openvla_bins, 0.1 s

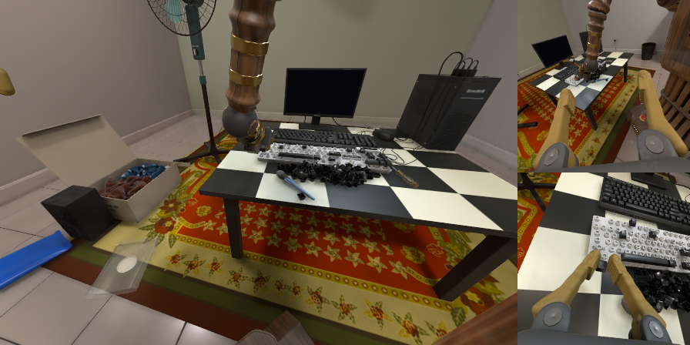R 13 -88 555, 25 8 97, 95 16 -26, 12. L -297 -88 160, 93 -9 36, 37 39 -84, 100. Camera 700, 0 -85 -53

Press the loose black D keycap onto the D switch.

140 122 137 128 123 125 25 128 128 128 128 128 128 255
